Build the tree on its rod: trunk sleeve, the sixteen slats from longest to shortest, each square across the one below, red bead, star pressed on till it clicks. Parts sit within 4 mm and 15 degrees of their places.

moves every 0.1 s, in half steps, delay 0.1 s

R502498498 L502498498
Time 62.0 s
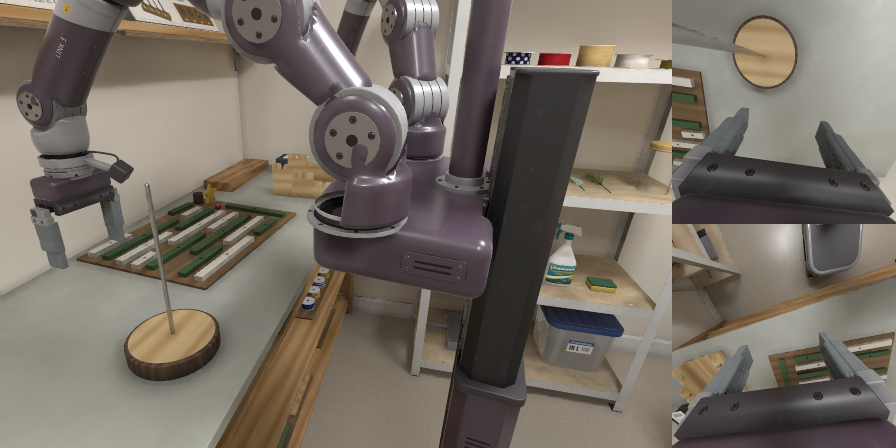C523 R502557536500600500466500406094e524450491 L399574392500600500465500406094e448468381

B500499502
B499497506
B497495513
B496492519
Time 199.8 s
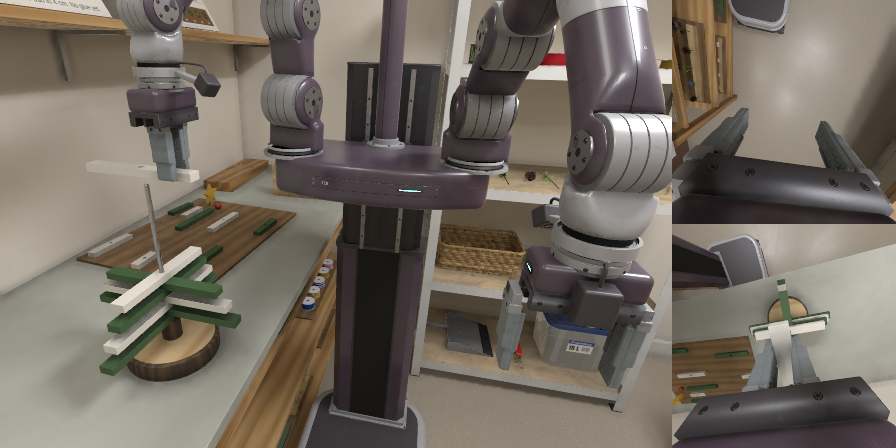C523 R438544398500600501475501403023e466444445 L560574330500600500598500479094e564468381

R502504500
hold
hold
hold
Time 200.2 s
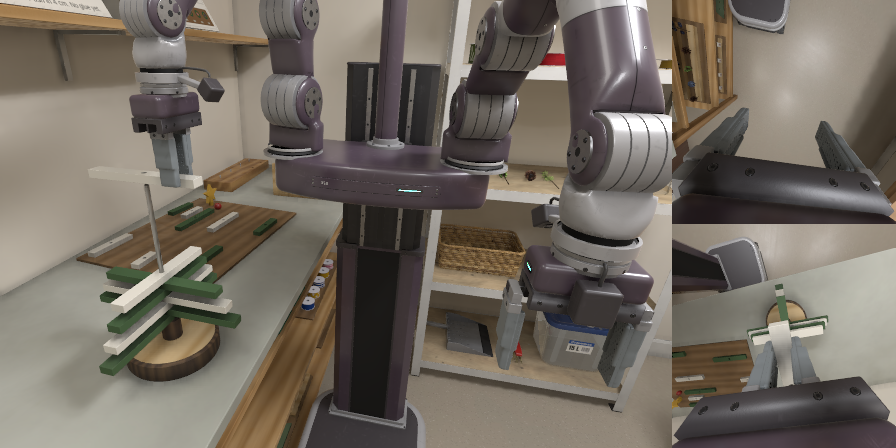C523 R439545397501600500475500403023e466444443 L560574331500600500598500479094e564468381

R502506502
R502512502
R500514502
R500512502
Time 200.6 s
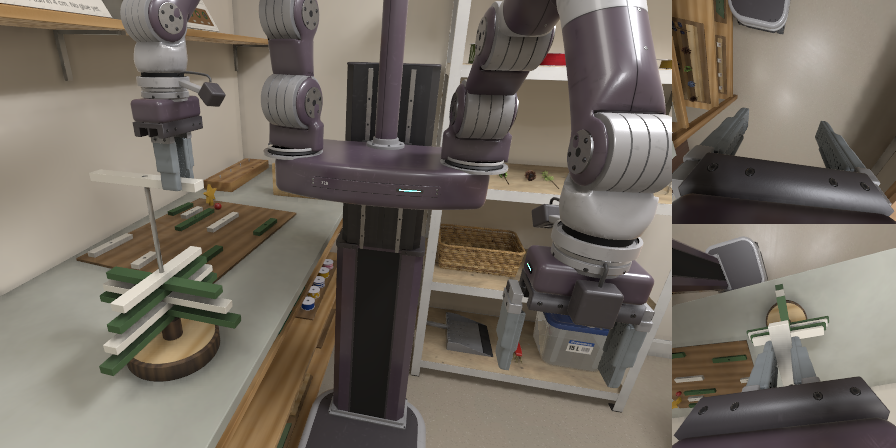C523 R439547397501600500475500403023e466444443 L560574330500600500598500479094e564468381

hold
hold
hold
R500514502
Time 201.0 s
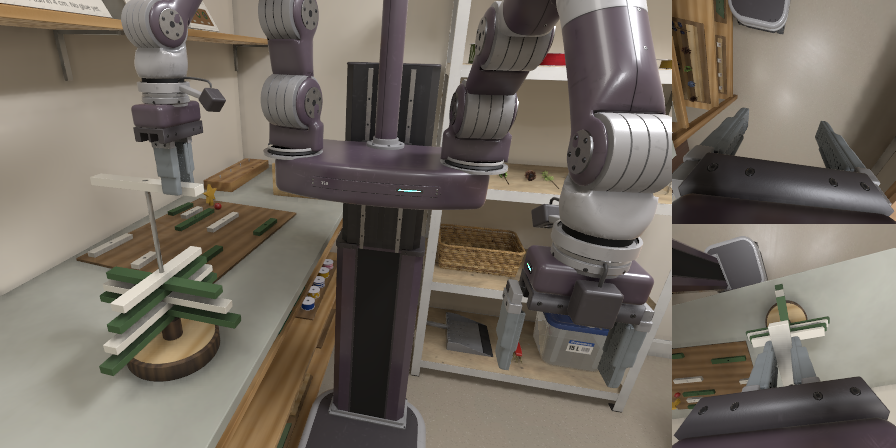C523 R439548397501600500475500403023e465445442 L560574331500600500598500479094e564468381

R500534502
R500558502
R500574502
R500584502
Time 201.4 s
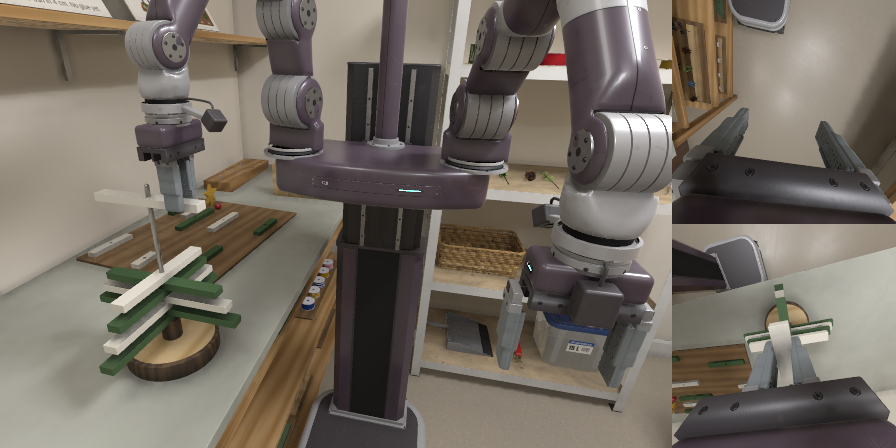C523 R439557397501600500476501403023e463447438 L560574331500600500598500479094e564468381

R500584502
R500584502
R500584504
R500572502
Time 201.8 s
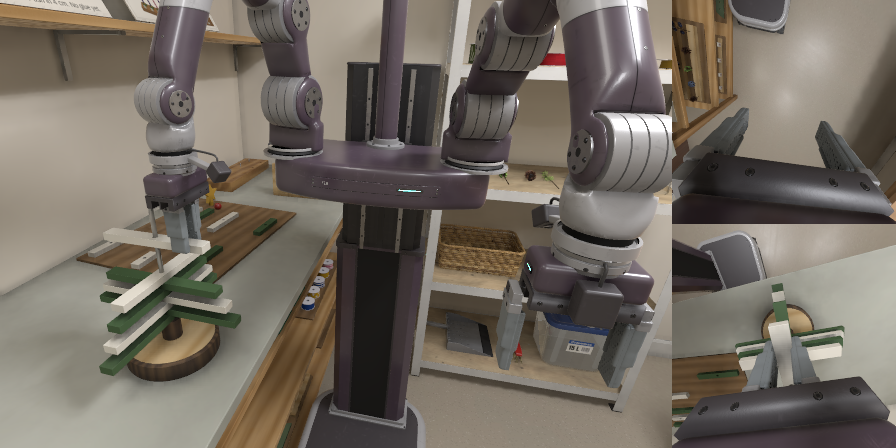C523 R439576397501600501475501403023e456455427 L560574330500600500598500479094e564468381

R500558502
R500538502
R500522502500500500521
hold
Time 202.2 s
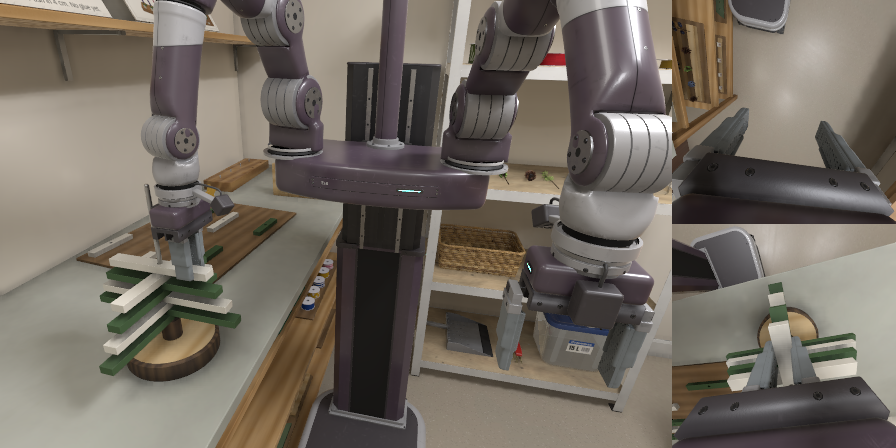C523 R439587397501600500476500403023e451463419 L560574330500600500598500479094e564468381

hold
R500498502
R502496502
R510480501
R518460504
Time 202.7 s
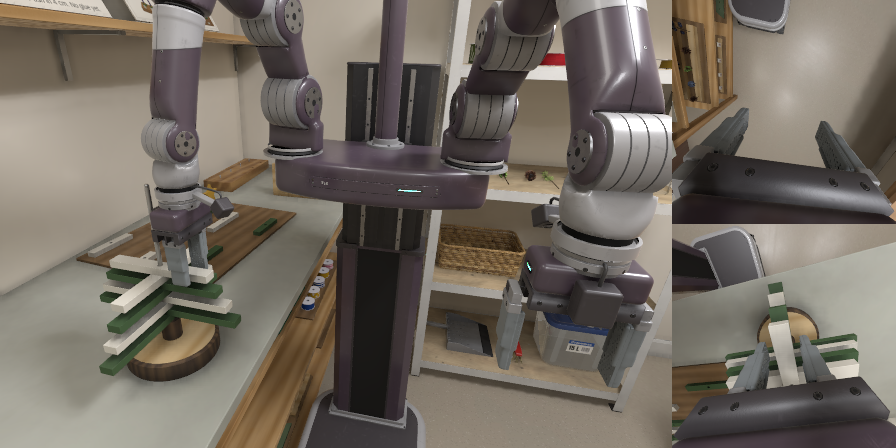C523 R439587397501600500476501403044e451464418 L560574331500600500598500479094e564468381

R531452535
R532454570500502500500
R502474592500512500500
R462496596500522500500
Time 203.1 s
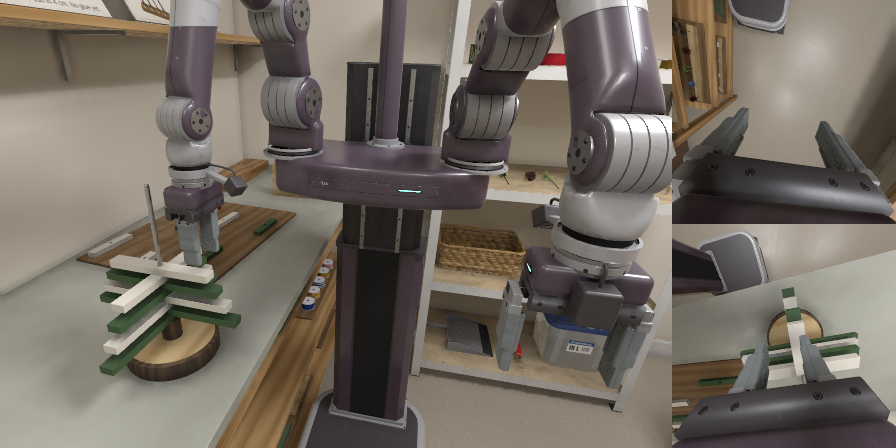C523 R444579403500600500475500403044e457456427 L560574330500600500598500479094e564468381

R429516586502530500500
R412528572502534500500
R405534564502534500500
R403534560502534502500
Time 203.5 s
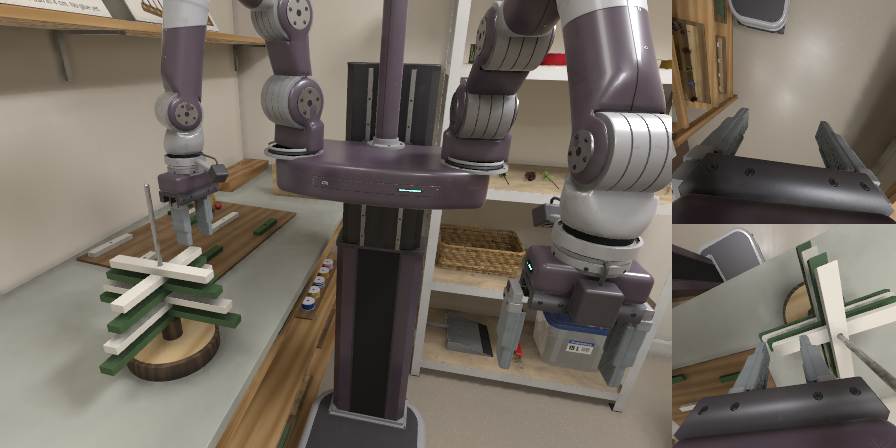C523 R432580420501600499457500410044e447457435 L560574331500600500598500479094e564468381

R401532561502536502500
R401532561502536502500
R403534562502536502500
R409536566502536504500
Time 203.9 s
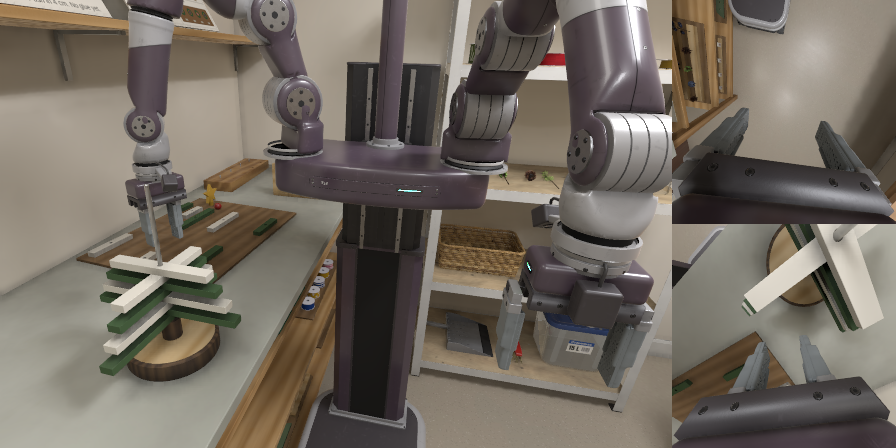C523 R412587431502600499436501423044e432464442 L560574331500600500598500479094e564468381

R416536575502538504500
R425534585500538504500
R436532596500538502500
R451530603502538502500
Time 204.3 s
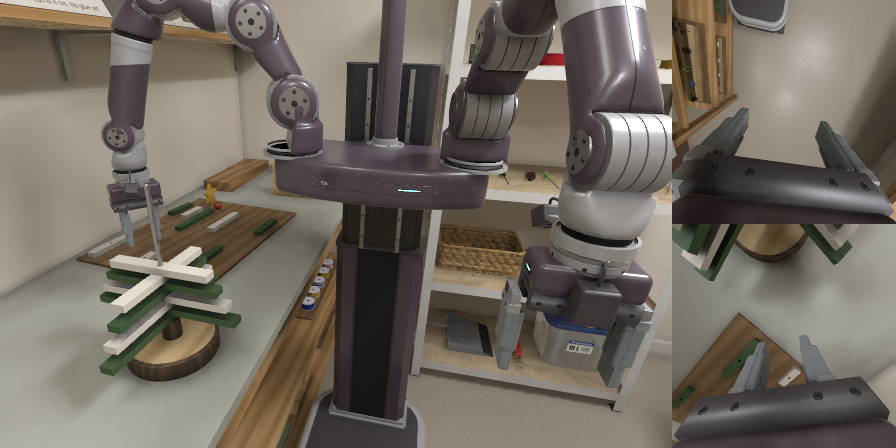C523 R394595446501600499418500443044e419473451 L560574330500600500598500479094e564468381

R461530610502538502500
R471528613502538502500
R484526616502536502500
R490526617502536502500
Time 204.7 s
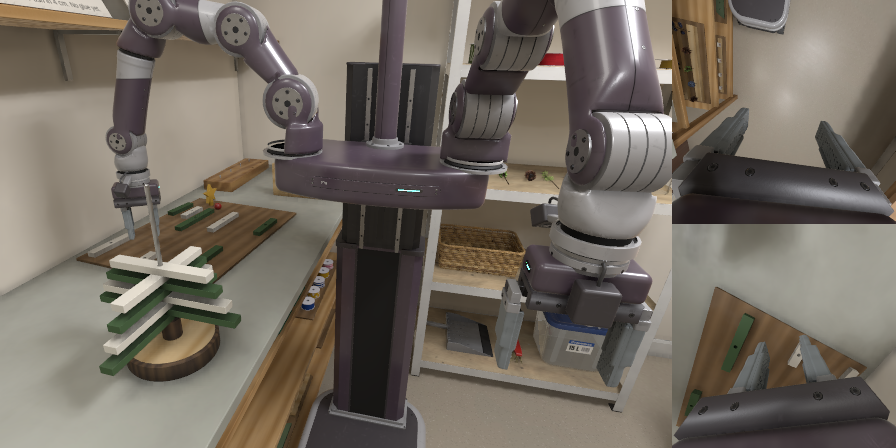C523 R385602467501600499406501467044e413480466 L560574331500600500598500479094e564468381

R492524619502534502500
R492524619502534502500
R492524617502534502500
R494526617502536500500
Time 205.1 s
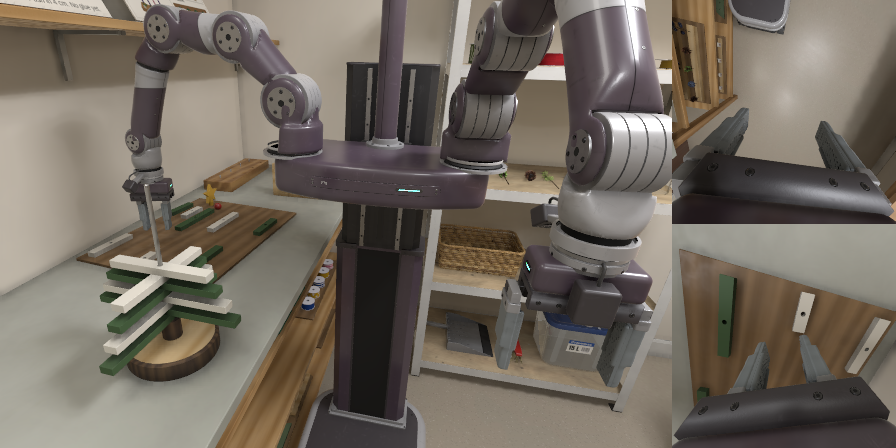C523 R383607490501600498400500491044e412487482 L560574331500600500598500479094e564468381

R494524617502534500500
R494524617502532502500
R493524611502528502500
R495522605502526500500
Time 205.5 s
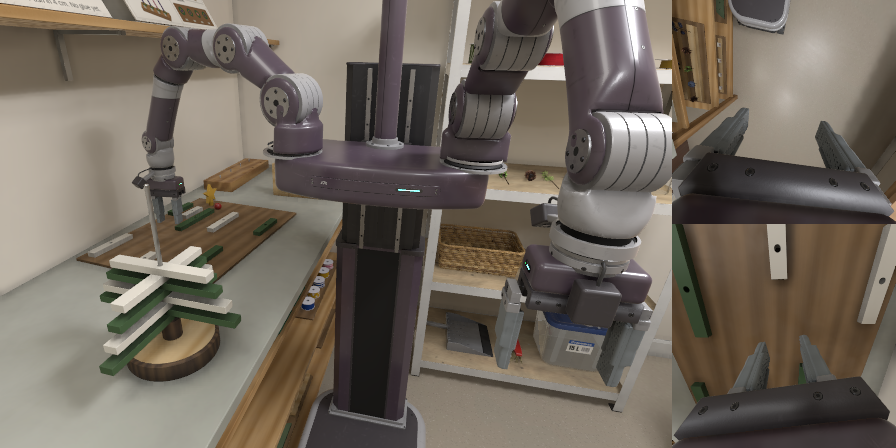C523 R380612514500600498401501515044e413496497 L560573331500600500598500479094e564468381

R496520591502520500500
R496516577502514502500
R497512560502508502500
R498508546
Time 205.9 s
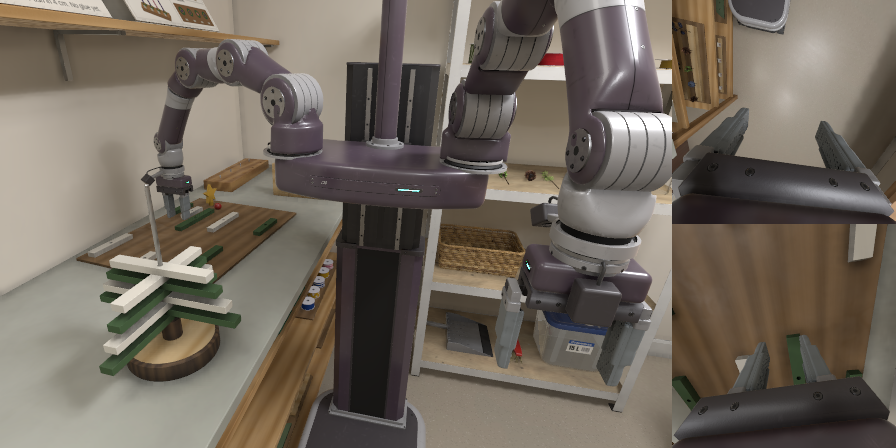C523 R379617532500600498404501529044e415506507 L560573331500600500598500479094e564468381

R499506532502502500500
R502504518502502500500
hold
hold
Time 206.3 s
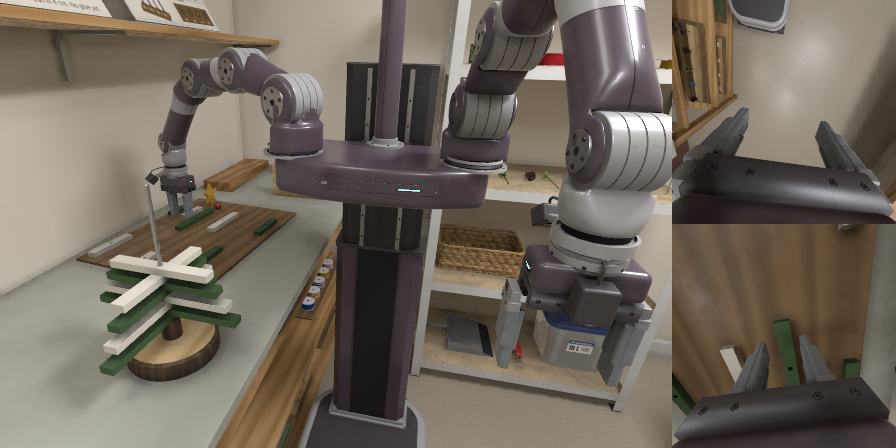C523 R378618540501600499405501531044e416511510 L560573331500600500598500479094e564468381

R502498500
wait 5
R502498498
hold
hold
